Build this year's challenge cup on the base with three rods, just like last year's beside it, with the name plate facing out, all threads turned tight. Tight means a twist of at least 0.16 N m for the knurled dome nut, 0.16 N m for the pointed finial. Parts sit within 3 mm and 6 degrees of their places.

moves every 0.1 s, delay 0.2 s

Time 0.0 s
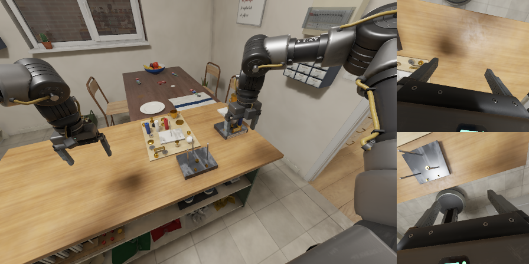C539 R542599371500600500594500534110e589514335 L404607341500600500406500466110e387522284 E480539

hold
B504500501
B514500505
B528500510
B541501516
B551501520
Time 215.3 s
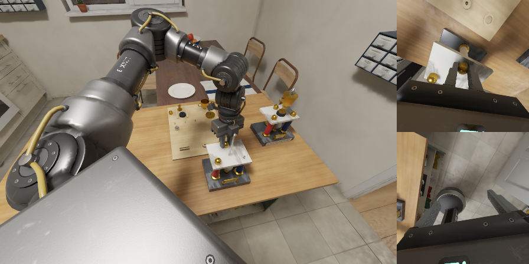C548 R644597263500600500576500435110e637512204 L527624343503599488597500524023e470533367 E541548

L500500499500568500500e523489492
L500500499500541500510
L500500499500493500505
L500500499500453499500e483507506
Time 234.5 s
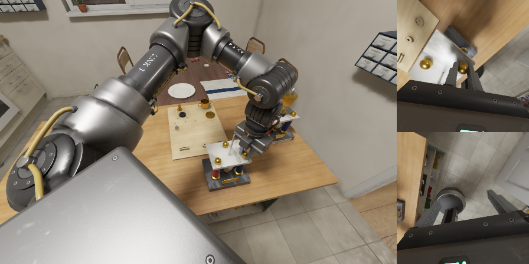C548 R644597263500600500576500435110e637512204 L543622329500600500565500424022e495528358 E541548

L500503500
hold
hold
L500501500500525500500e502495497
L500501500500550500500
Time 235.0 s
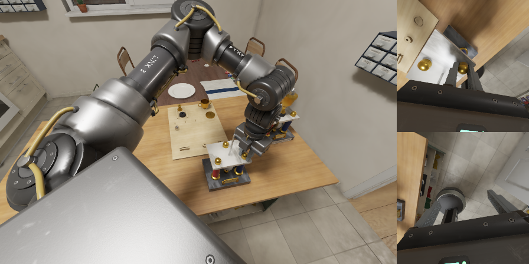C548 R644597263500600500576500435110e637512204 L543623329500600500565500424022e496529358 E541548

L500501500500566500500
L500501500500567500500e502492496
L500501500500568500500
L500501500500568499505
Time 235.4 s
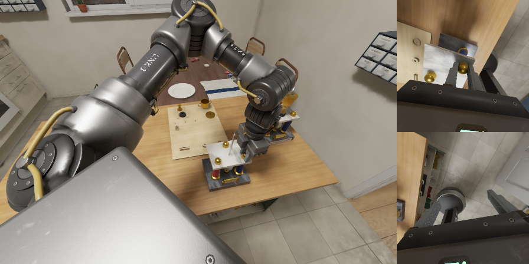C548 R644597263500600500576500435110e637512204 L543623329500600500508500400022e496526357 E541548

L500501500500567499500e502492496
L500501500500559500510
L500501500500519500505
L500500500500471500500
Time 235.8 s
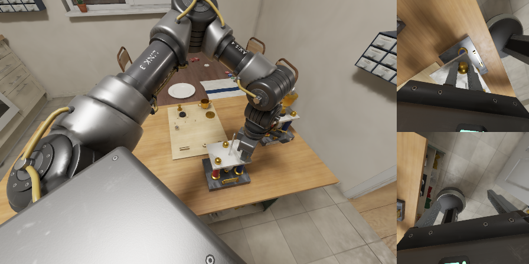C548 R644597263500600500576500435110e637512204 L543624329500600500421500439032e497522355 E541548

L500499500500440500500e498506503
L500499500500432500500
L500499500500433500500
L500500500500432500500
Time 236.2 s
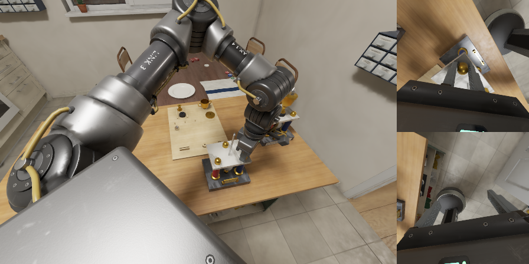C548 R644597263500600500576500435110e637512204 L543623329500600500466500406027e497524356 E541548

L500501500500433500500e499507503
L500500500500441500490
L500500500500482500500
L499500499500529500500
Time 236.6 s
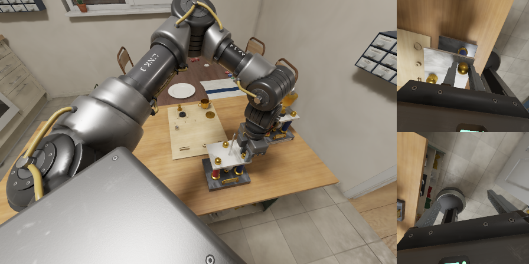C548 R644597263500600500576500435110e637511204 L543623329500600500542500409027e496527357 E541548

L499500499500559500500
L499500500500567500500e502489495
L499500500500568500500
L499500500501568500500
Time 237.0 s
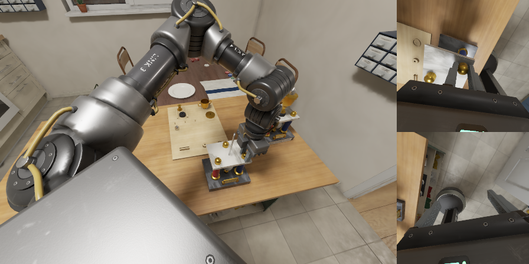C548 R644597263500600500576500435110e636511204 L543623329500600500508500400023e496526357 E541548

L499500500500567500500
L499500500500560500510
L499500500500518500504
L499500500500471500500e500502501
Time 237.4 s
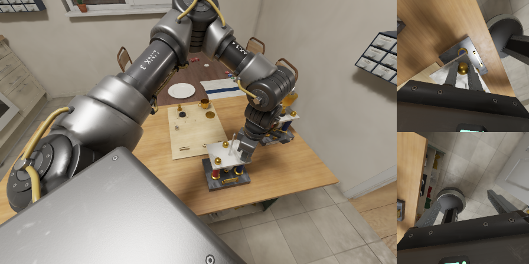C548 R644597263500600500576500435110e636511204 L543623329500600500421500438023e497523355 E541548

L500500500500441500500
L501500501500434500500
L501500500500433500500
L500500500500432500500e498506503
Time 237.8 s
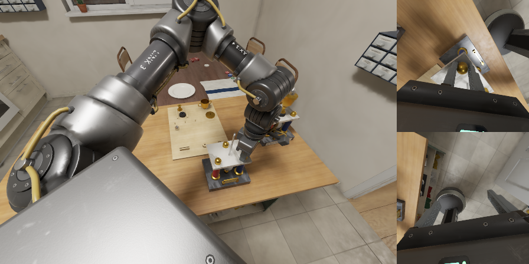C548 R644598263500600500576500435110e637512204 L543624329500600500456500410027e497525356 E541548

L499500500500432500500
L499500500500440500490
L500500499500483500500
L500500500500529500500
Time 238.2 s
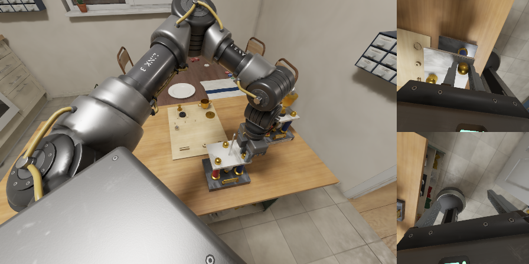C548 R644597263500600500576500435110e637512204 L543623329500600500550500413027e496527357 E541548

L500500500500559500500e503491495
L500500500500567500500
L500500500500568500500
L500500500500568500500
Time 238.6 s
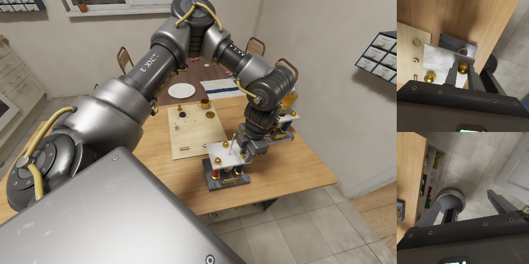C548 R644597263500600500576500435110e637511204 L543623329500600500508500400023e496525356 E541548

L500500500500568500500e503491495
L500500500500559500510
L500500500500518500504
L500500500500470500500
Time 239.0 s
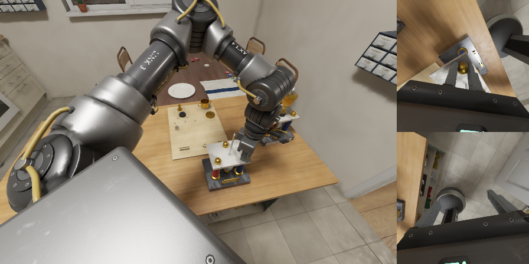C548 R644597263500600500576500435110e637511204 L543623329500600500427500432023e497522355 E541548

L500500500500441500500e499507503
L500500500500433500500
L500499500501433500500
L500500500500432500500
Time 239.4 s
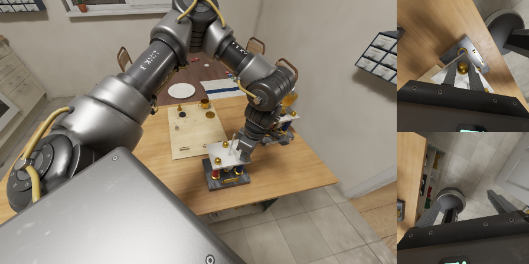C548 R644597263500600500576500435110e637511204 L543624329500600500455499411027e496524356 E541548

L500500500500433500500e499507503
L500500500500440500490
L499500500500482500500
L499501499500529500500
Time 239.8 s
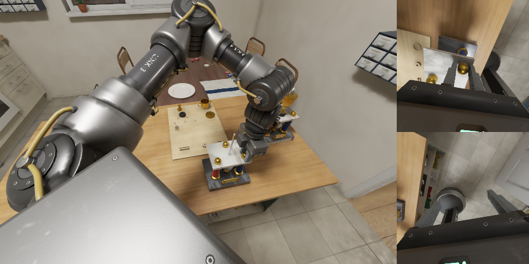C548 R644598263500600500576500435110e637512204 L543624329500600500550500413025e496528357 E541548

L499501499500559500500e502492496
L499501500500567500500
L499501500500568500500
L499501500500568500500
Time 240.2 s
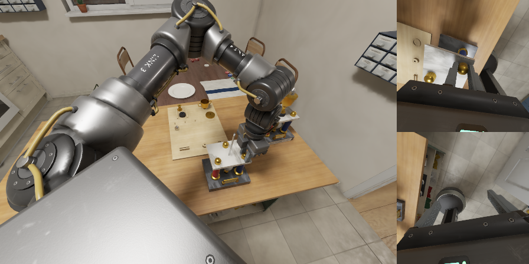C548 R644598263500600500576500435110e637512204 L543623329500600500508500400023e496525356 E541548

L499501500500568500500e502489495
L499501500500560500510
L499500500500518500504
L499500501500471500500
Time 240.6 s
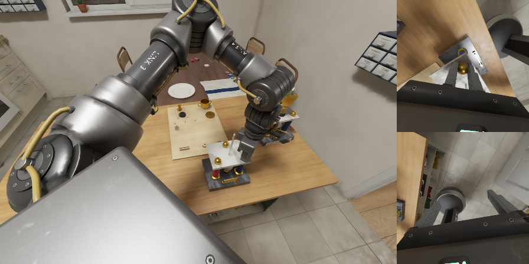C548 R644597263500600500576500435110e637512204 L543623329500600500427500431023e497522355 E541548

L499500501500441500500
L500500501500433500500
L501500500500433500500e500506502
L501500499500432500500
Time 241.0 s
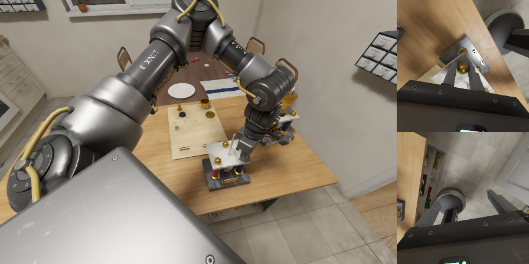C548 R644597263500600500576500435110e637511204 L543623329500600500466500406027e496525356 E541548

L500500499501433500500
L499500500500437501500
L499500500500458500500
L500500500500480500500
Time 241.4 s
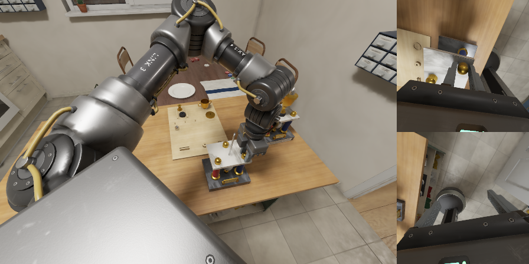C548 R644597263500600500576500435110e636511204 L543623329500600500542500409027e496528357 E541548

hold
hold
hold
L500500500500525500490
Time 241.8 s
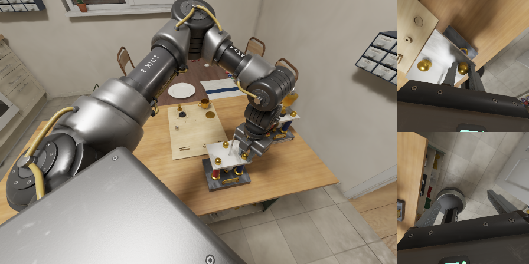C548 R644597263500600500576500435110e637511204 L543624329500600500565500424027e496528358 E541548

L499500501500550500500e501492497
L499500500500566500500
L500500500500568500500
L500500500500568500500
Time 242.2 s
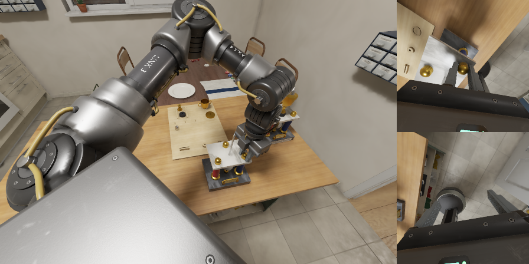C548 R644597263500600500576500435110e637511204 L543624329500600500530500405023e496526357 E541548

L500500500500568500500e502490495
L500500500500567500500
L500500500500559500510
L500500500500517500504
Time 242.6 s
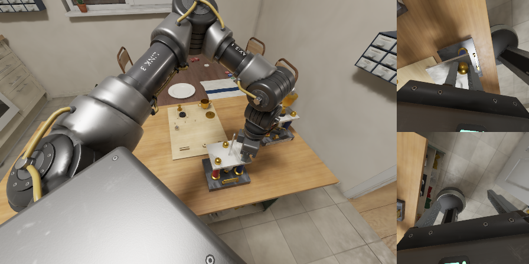C548 R644597263500600500576500435110e637511204 L543623329500600500434500425023e497523355 E541548

L500500500500471500500
L500500500500440500500e499506503
L500500500500433500500
L500499500500432500500
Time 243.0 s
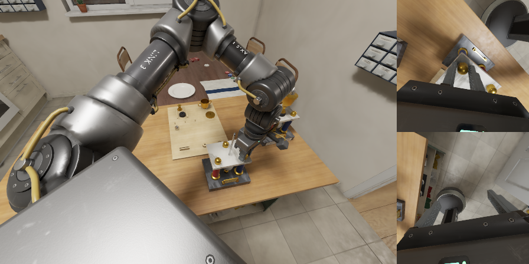C548 R644597263500600500576500435110e637511204 L543624329500600500446500416027e497524356 E541548

L500500500500432500500e498508504
L500500500500433500500
L500500500500441500490
L499500500500482500500
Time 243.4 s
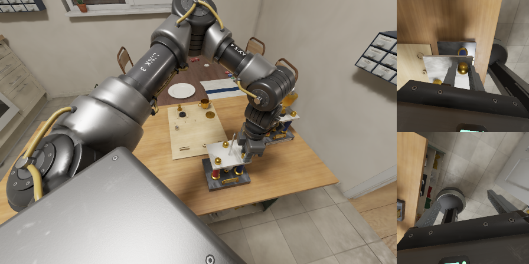C548 R644597263500600500576500435110e637511204 L543624329500600500532500405027e496527357 E541548

L499500500500529500500e501495498
L499500500500559500500
L499500500500568500500
L499500500500568500500e502491495
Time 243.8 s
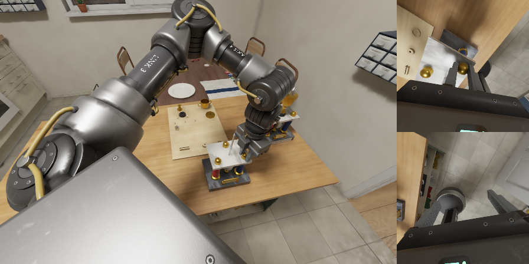C548 R644598263500600500576500435110e637512204 L543624329500600500519500402023e496527357 E541548

L499500500500568500500
L499500500500567500500
L499500500500559500510
L499500500500518500504
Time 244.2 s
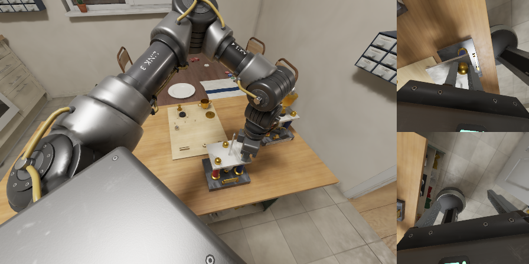C548 R644597263500600500576500435110e636511204 L543623329500600500444500417023e497523355 E541548

L500500500500471500500e500501501
L500500500500441500500
L500500501500433500500
L500500500500432500500
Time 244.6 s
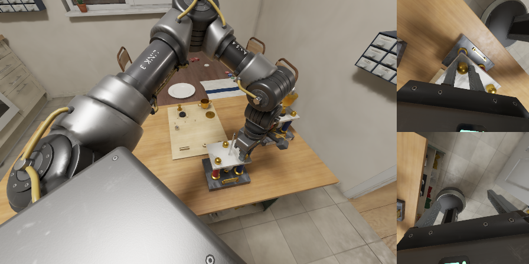C548 R644597263500600500576500435110e637511204 L543624329500600500437500422027e497524355 E541548

L500500500500432500500e499508503
L500500500500433500500
L500500500500441500490
L500500500500482500500
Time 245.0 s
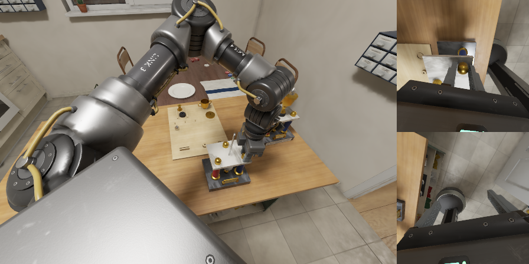C548 R644597263500600500576500435110e637512204 L543624329500600500521500402027e496527357 E541548

L500500500500529500500e502494497
L500500500500560500500
L500500500500567500500
L500500500500567500500
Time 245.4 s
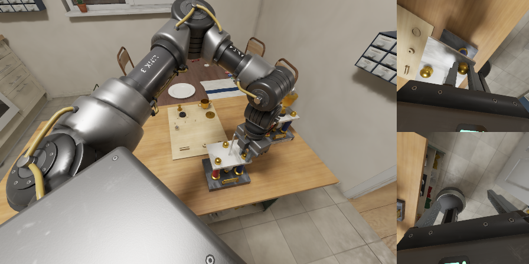C548 R644597263500600500576500435110e637512204 L543624329500600500518500402023e496527357 E541548

L500500500500567500500e503492495
L500500500500568500500
L500500500500560500510
L500500500500518500505
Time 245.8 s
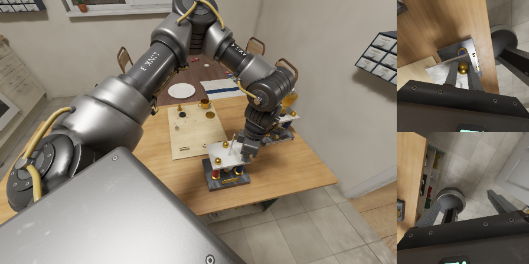C548 R644597263500600500576500435110e637512204 L543624329500600500444500417023e497524355 E541548

L500500500500471500500e499501501
L499500500500441500500
L499500500500433500500
L500500500500432500500
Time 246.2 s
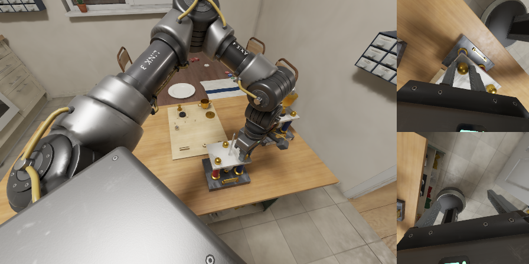C548 R644597263500600500576500435110e636511204 L543624329500600500437499423028e497524355 E541548

L500500500500432500500e499507503
L500500500501432500500
L500500500501441500489
L500500500500482500500
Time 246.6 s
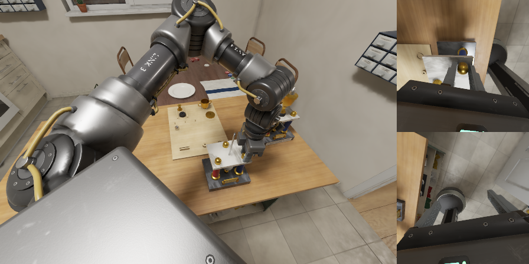C548 R644597263500600500576500435110e637511204 L543624329500600500521500402028e496527357 E541548

L500500500500529500500
L500500500500559500500e502491496
L500500500500567500500
L500500500500568500500
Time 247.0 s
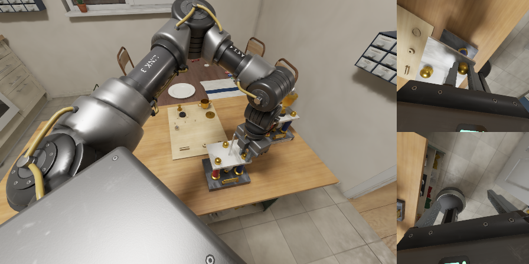C548 R644597263500600500576500435110e637512204 L543624329500600500529500404022e496527357 E541548

L500500500500568500500
L500500500500567500500e502490495
L500500500500560500510
L500500500500518500505
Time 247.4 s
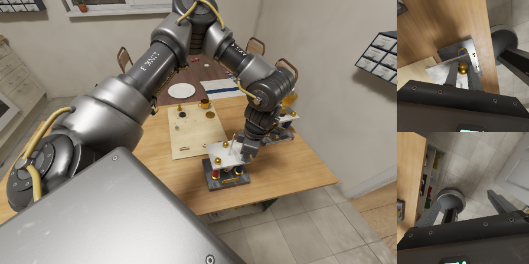C548 R644597263500600500576500435110e637512204 L543624329500600500435500424022e497524355 E541548

L500500500500471500500
L500500500500440500500
L499500501500432500500e498507504
L499500500500433500500
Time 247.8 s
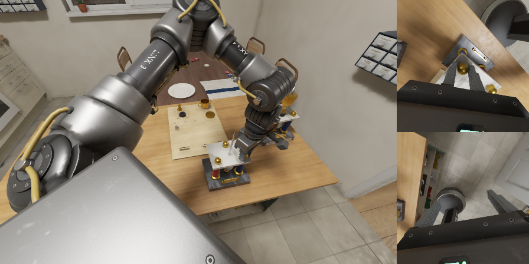C548 R644597263500600500576500435110e636511204 L543624329500600500446500416027e497524356 E541548

L500500500500433500500
L500500499500433500500
L500500500500437500500e499506502
L499500500500457500500
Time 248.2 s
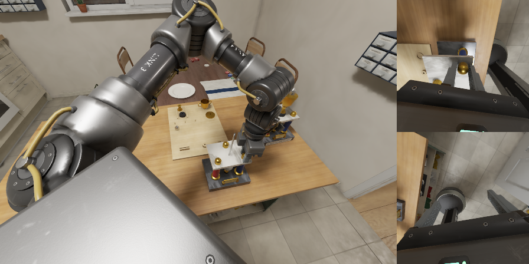C548 R644597263500600500576500435110e637512204 L543624329500600500521500402027e496528357 E541548

L500500500500481500500
L500499500
hold
hold
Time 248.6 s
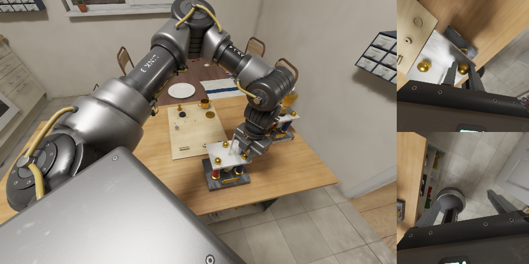C548 R644597263500600500576500435110e637511204 L543624329500600500565500424027e496528358 E541548

L500500500500525500490
L500500500500550500500
L500500500500565500500
L499500500500567500500e503490495
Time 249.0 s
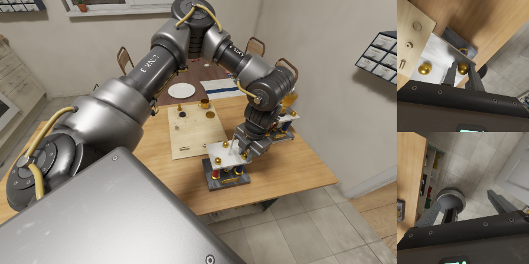C548 R644597263500600500576500435110e637511204 L543624329500600500529500404022e496527357 E541548

L499500500500567500500
L499500500500568500500
L500500500500568500500
L500500500500560500510
